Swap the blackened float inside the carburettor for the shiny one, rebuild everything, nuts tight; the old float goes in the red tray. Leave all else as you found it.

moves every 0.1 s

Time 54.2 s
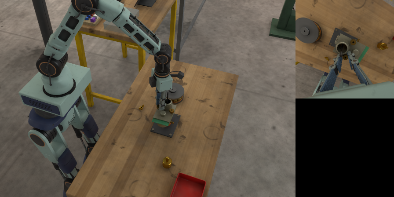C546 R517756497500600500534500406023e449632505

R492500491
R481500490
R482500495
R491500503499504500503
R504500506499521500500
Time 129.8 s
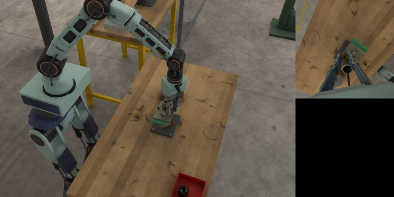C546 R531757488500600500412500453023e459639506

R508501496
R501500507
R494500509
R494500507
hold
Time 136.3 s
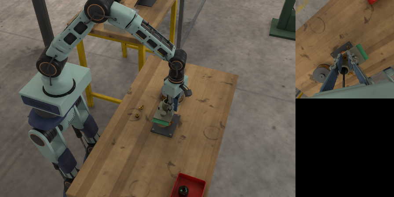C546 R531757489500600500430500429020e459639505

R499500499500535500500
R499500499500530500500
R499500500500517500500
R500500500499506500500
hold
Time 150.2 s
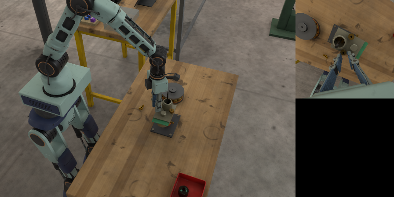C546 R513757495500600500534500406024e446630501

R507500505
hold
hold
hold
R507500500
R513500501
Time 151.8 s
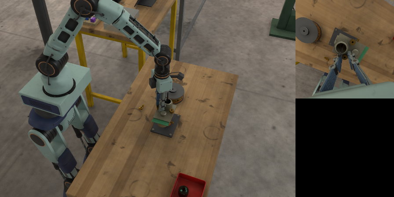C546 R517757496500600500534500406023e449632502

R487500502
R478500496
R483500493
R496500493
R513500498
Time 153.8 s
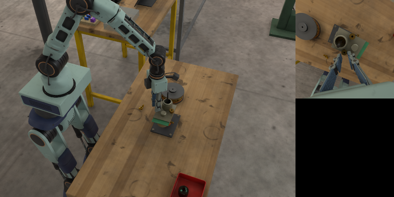C546 R512757495501600500534500406024e446630501

R512500498
R521501505
R516500508
R503500508
R487500502
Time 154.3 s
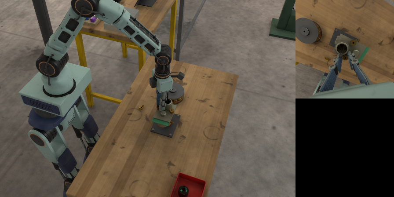C546 R517757497500600500534500406023e449632502

R479500496
R484500493
R496500493
R512501498
R521501505
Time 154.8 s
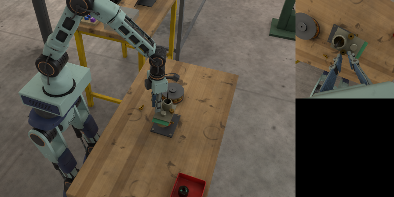C546 R513757494500600500535500406024e447631501

R517500509
R504500508
R488500502
R478500496
R483500493
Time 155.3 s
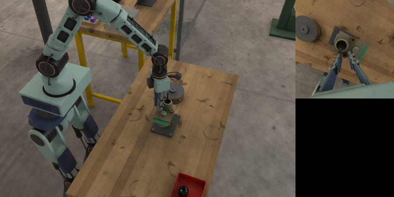C546 R514757496501600500534499406024e446630502

R494500493500497501503
R505500497500484501503
R510501503500470501500
R508500504501463500500
R504500501501465500474
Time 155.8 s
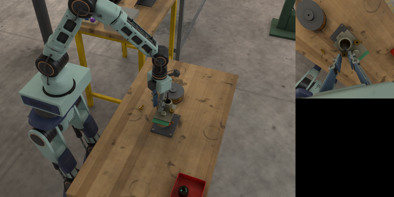C546 R515757495500600500567500426026e447631498

hold
R500500500500501500500
R499500501499521500500
R499500501499535500500
R498500502500539500500
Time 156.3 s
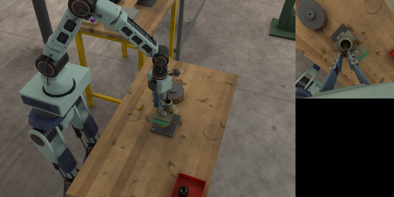C546 R515757495500600500558500419021e448631499

R498500502500539500500
R499500502500535500500
R499500502500530500500
R499500501500518500500
hold
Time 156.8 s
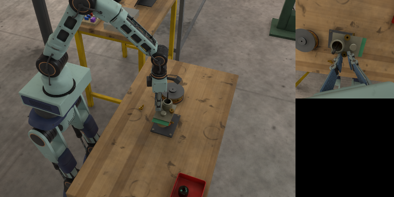C546 R514757496500600500506500400020e447631504

R500500501
hold
R500500501500502500500
R500500501500510500500
R500500501500517500500
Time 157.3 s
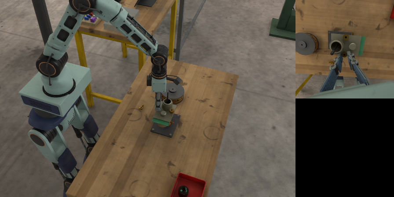C546 R514757496500600499495499400020e448631504

R500500501500513500500
R500500501
hold
hold
R500500501501509500500
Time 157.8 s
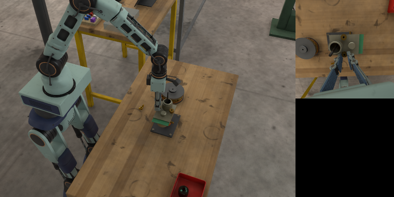C546 R514757496500600499487499401020e448631505

R500500502501517500500
R500500502500513500500
R500500501
R500500501500502500500
hold
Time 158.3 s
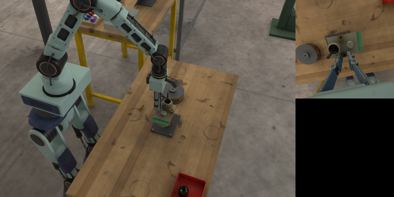C546 R514757496500600500471500404020e448631506

hold
R500500501500501500510
R500500501500500500506
hold
hold
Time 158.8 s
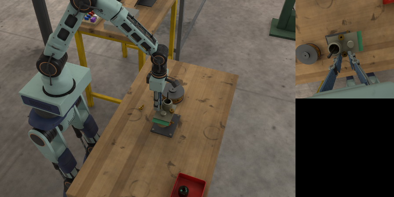C546 R514757497500600500471500404026e448631506

R500498499
R500486500
R500472501
R503461508500499500500
R508458518500498501500
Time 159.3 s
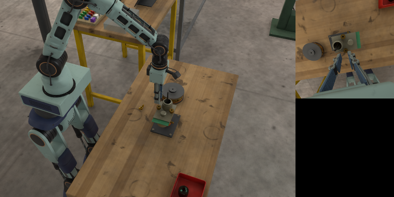C546 R515744499500600500472500404026e442628507

R514467531500497501500
R518480541500496500500
R519498545500496500500
R521509547500496500540
R520518545501496500540
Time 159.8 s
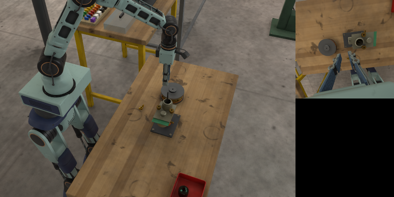C546 R524739519500600499478499402028e446629514

R518524542501496500540
R517530539500496500540
R516535537500496500540
R514539533501497499540
R512542528501497499540
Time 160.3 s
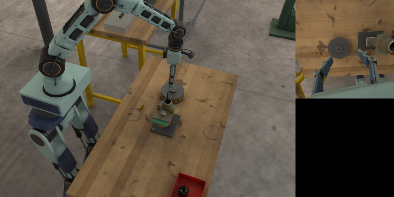C546 R533758542499600500485500401101e460640522

R509546522500496499540
R507545516500496499530
R504539509
R502530504501499499500
R500516500
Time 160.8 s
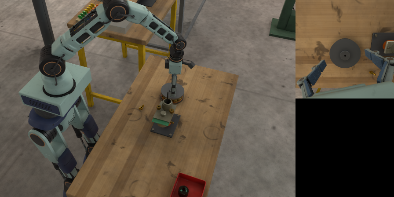C546 R536778548499600500490500401138e471653528

hold
hold
hold
R500511500
R500522500
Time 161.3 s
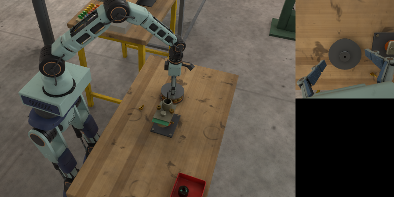C546 R536780548500600500490500401138e472654528

R500528500
R501526500
R500521500
R500516500
R499509500
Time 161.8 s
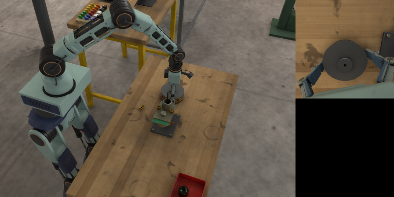C546 R536793548500600500490500401138e477661529

R500503500
R500500500
R500500500500500500474
hold
hold
hold
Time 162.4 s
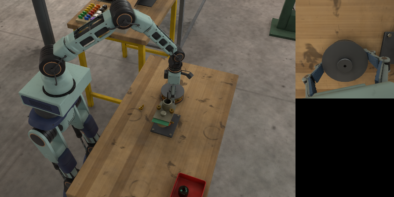C546 R536794548500600500490500401126e477662529

hold
hold
hold
hold
R500485500
R500469499
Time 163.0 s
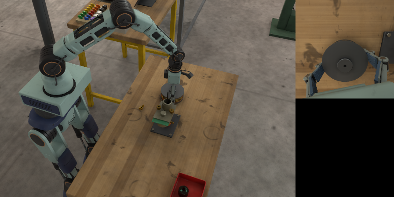C546 R536792548500600500490500401123e476660529

R500453497
R499445494
R498444490
R497445485
R496448481
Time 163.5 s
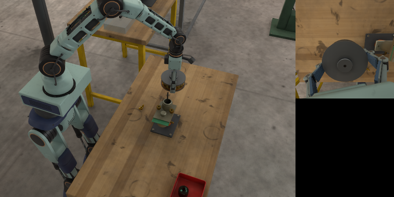C546 R535764544500600500490500401123e465645524

R496448476
R494452472
R493455467
R492460462
R491464458
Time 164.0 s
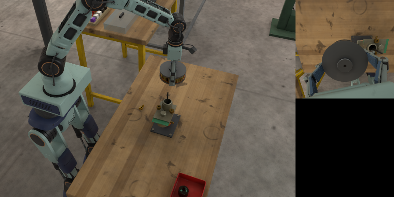C546 R532739527500600500490500401123e452633515

R490471454
R490477452
R490490453
R491505458
R494523474
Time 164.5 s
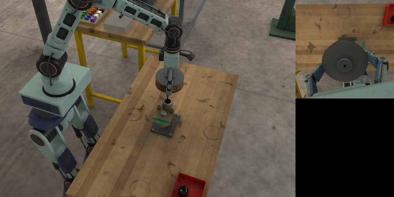C546 R526732502500600501490501401123e445629507

R497536489
R499538498
R500530500
R500515500
hold
